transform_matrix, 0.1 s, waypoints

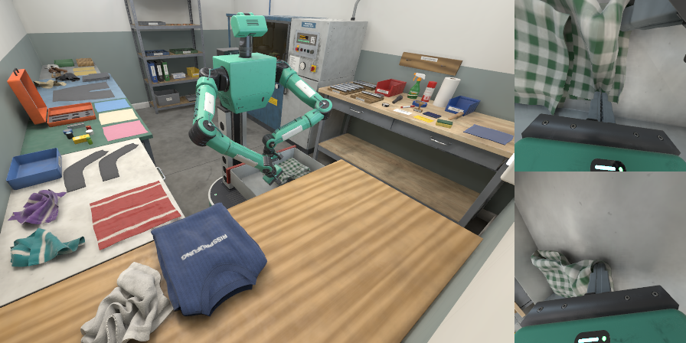R 492 -53 708, -4 55 -83, 0 -84 -55, 0. L 369 -38 714, 1 1 -100, -1 -100 -1, 2. Base. Camera 1293 -809 1555, -66 49 -58, 58 81 3
right matrix: 0.999 0.001 -0.039 0.492 0.022 -0.835 0.549 -0.053 -0.032 -0.550 -0.835 0.708; gripper: 0.000
left matrix: 1.000 -0.009 0.012 0.369 -0.009 -1.000 0.007 -0.038 0.012 -0.007 -1.000 0.714; gripper: 0.002
base: 0.000 0.000 0.000

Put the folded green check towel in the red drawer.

right matrix: 0.999 -0.003 -0.045 0.492 0.021 -0.843 0.538 -0.053 -0.040 -0.538 -0.842 0.705
left matrix: 1.000 -0.008 0.010 0.368 -0.008 -0.999 0.034 -0.038 0.010 -0.035 -0.999 0.712; gripper: 0.000
